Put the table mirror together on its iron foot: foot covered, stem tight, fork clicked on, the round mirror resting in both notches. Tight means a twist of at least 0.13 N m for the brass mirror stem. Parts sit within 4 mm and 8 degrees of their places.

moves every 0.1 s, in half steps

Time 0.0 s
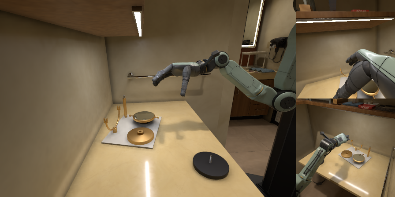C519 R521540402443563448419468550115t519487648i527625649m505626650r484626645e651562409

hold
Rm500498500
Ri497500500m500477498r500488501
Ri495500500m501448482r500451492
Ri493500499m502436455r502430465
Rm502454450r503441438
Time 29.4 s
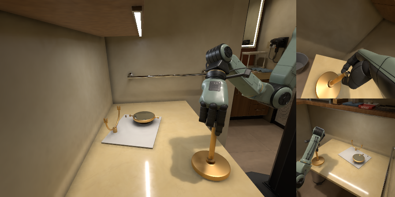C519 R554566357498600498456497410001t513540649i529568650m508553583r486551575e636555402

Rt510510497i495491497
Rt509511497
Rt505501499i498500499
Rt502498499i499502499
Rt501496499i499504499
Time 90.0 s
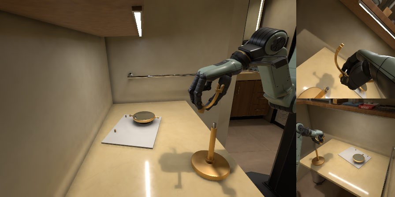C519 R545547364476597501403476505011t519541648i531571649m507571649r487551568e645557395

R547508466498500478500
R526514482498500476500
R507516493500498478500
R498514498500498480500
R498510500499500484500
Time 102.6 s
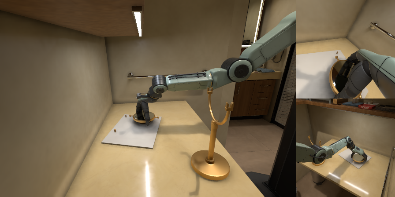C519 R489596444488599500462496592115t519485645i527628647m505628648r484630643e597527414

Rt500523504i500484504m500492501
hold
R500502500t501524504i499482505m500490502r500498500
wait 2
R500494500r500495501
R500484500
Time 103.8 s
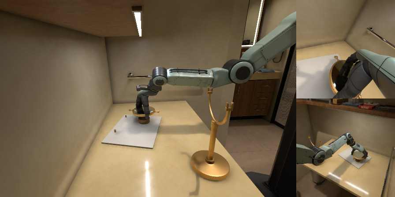C519 R490585443487599500462495592115t521486646i527628648m505627649r484622645e599529413

R517440465509486507500
R527444448513480509500
R533448439515478511500
R536448433517474512500
R536446431517472512500
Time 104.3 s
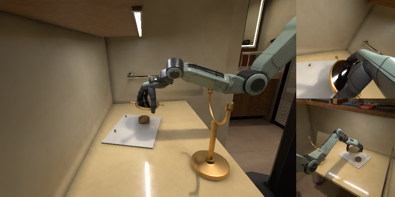C519 R495571431479597507449482584115t520487646i527629648m505628649r483623646e612542407

R538444429517472514500t497522503i499480505m501490501r501496501
R538446427517472514500
R538444427519472514500
R538444427519472514500
R538444427517472514500
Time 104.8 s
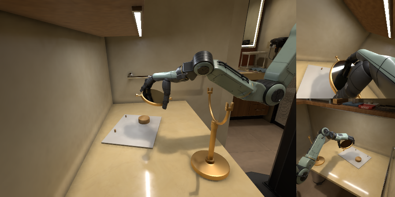C519 R506554410462591517431460561115t520487647i527629647m505629649r484624646e628551401

R538446427517472514500t496522502
R538444427517472514500
R538444427517472514500
R538444429519472514500
R538446429519472514500
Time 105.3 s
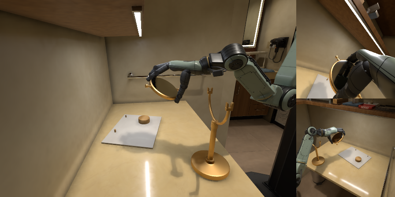C519 R516538390445581520426442533115t520488647i527630647m505630648r484625645e640556398

R538446429517470514500
R536444429517470515500
R536444429517472515500
R538444429517472514500t495520502i499478505m501488501r502494501
R536448433517472514500
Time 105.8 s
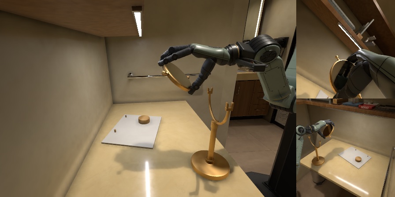C519 R526523371430570516429429502115t520488647i528630647m505630648r484625645e647558396

R533452439515474513500
R526460452511480509500
R517472465509486507500
R508484479506492505500
hold
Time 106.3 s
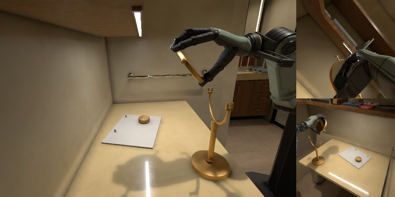C519 R532514359423563512436425483115t519487647i528629647m506630648r484625645e649558395

hold
hold
B498500500
B490500500
B477500500
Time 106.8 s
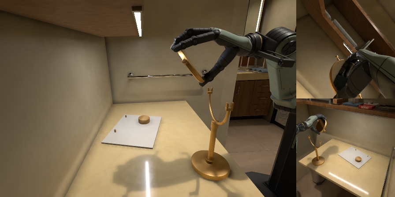C519 R532514359423563512436425483115t519487647i528629647m506630648r484625645e651558395

B464500500
B456500500
Rt497519502i498478505r501493502 B452500500
B453500500
B459500501
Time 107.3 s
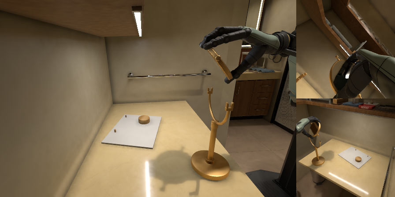C519 R556513364423562511437424484115t519487647i528629647m506630648r484625646e673558399

B469500501
B483500500
hold
hold
hold
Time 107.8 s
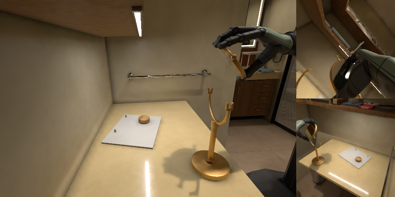C519 R564514365423562511437425483115t519487647i528629647m506630648r484625646e682558401

hold
hold
hold
hold
hold
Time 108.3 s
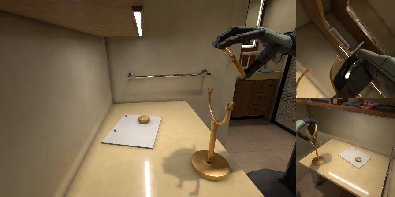C519 R565513365423562511437424484115t519487647i528629647m506630648r484625646e682558401

hold
hold
R504508496504494502500
R505522490509486507500t497518502i497477506r501494501
R507532485513480509500
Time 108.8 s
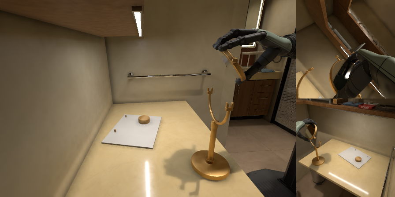C519 R565516364421560510439424478115t519487647i527630647m506630648r484625646e684559403

R512538481515476511500
R512544479517474514500
R512546479517472514500
R512542481515474513500
R509536485513478511500
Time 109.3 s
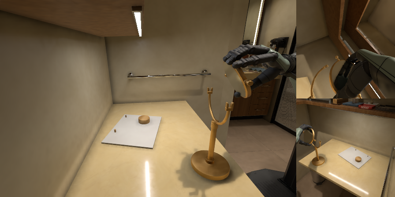C519 R567527358413550499457423453115t519487647i527630647m505629648r484624646e696562411

R507528487509482509500
R505518492507488507500
R502508496504494502500
R500502498
hold
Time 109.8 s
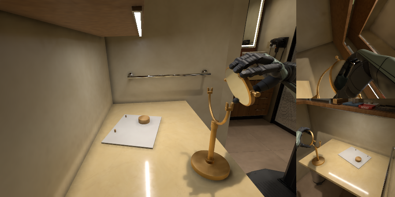C519 R568531355411546493465424445115t519487647i527630647m505629648r484624646e699562413

hold
R484500503500500498500
R466502503
R457504504500500498500
R456504502
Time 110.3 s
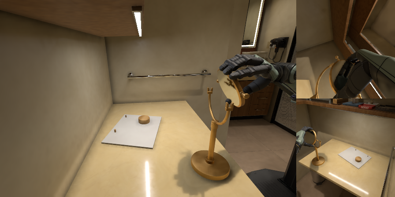C519 R561532356412547493464425445115t519487647i527630647m505629648r484624646e694562411

R460504502t497517502i498475506r502493502
R464504503
R478508502
R492514501
R500510500i498476505r502495501
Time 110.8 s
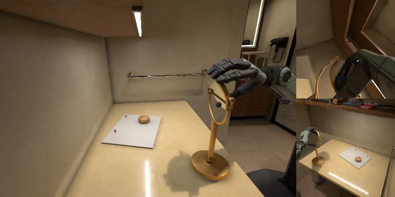C519 R554534356412547493464425445115t520487647i527629647m505629648r484624646e688561409

hold
hold
hold
hold
R500500500500502500500
R498502500500504500500
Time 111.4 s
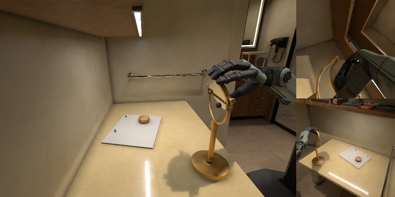C519 R554535356412547494464425445115t520486647i527629647m505629648r485624646e689561409

R498506500
R500508500
R502510500
R502510500
R500510500
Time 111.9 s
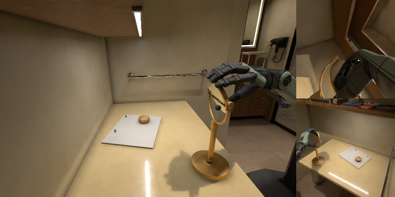C519 R554537357412547495463425445115t520486647i527629647m505629648r485624646e689561410

R500510500
R500514500
R498514500
hold
hold
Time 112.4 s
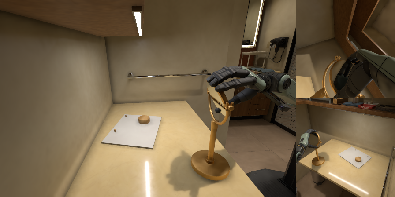C519 R554540356412547495463425445115t519487647i527629647m506629648r485624646e690561410

hold
Rt498509502i499488504m500494501r501497501
Rt499500500i500499500m500500501r500500501
Rt500499500i500500499m500501500r500501500
Ri500500499m500501499r500501499
Rt500501501i500501500r500501499
Rt500501501i500501500m500501499r500502499
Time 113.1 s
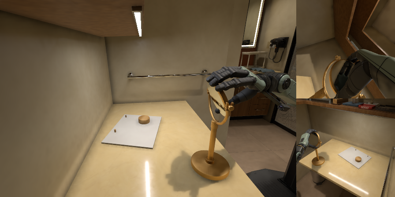C519 R554540356412547495463425445115t519483646i528632646m505631647r485626645e690561410

Rt500498499i499504497m500505497r500505497
Rt500492496i499507494m500508495r500509495
Rt500490493i500510492m500508494r499510494
Rt500494496i500505497r499506497
R500500500t500500498i500500501m500501499
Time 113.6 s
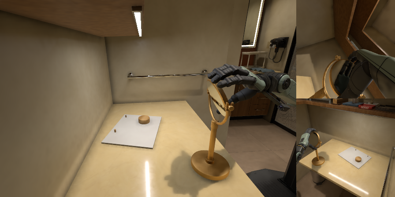C519 R554540357412547495463425445115t519474641i527641639m505639641r484636640e690561410

Rt501502501i500497503m500499501
Rt500502501i500496502m500497502
Ri500497502m500497502
hold
Ri500499501m500499501
hold
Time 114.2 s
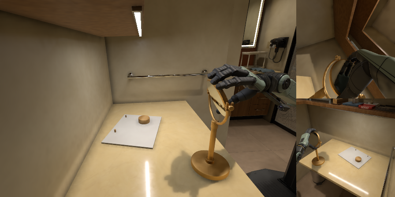C519 R554540357412547495463425445115t519477642i527636643m505636644r484637640e690561410

hold
R508496501t500496497i500504497m500504497r500504497
R522488502t499494496i500505496m500506496r500506495
R538480503r500505496
R548474504t500497498
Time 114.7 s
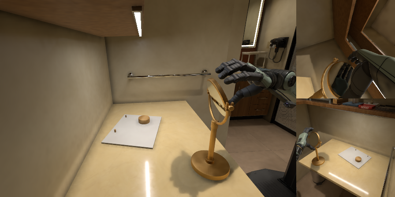C519 R560537357412547495463425445115t518472638i527640639m505642640r484642635e693561411

R550474502i500501499
R548474502
R542478504
R532484503
R520490502
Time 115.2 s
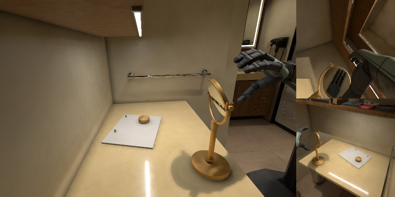C519 R571531358412547495463425445115t519471638i527641639m505642640r484642635e701562414

R508496501
hold
hold
hold
hold
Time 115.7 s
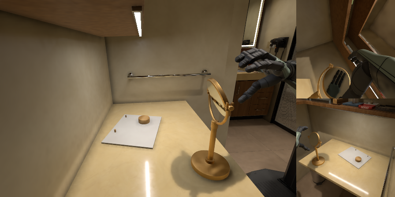C519 R571531358412547495463425445115t519471638i527641639m505642640r484642635e702562414

hold
hold
hold
hold
hold
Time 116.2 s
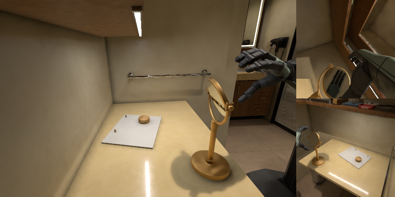C519 R571531358412547495463425445115t519471638i527641639m505642640r484642635e702562414

done
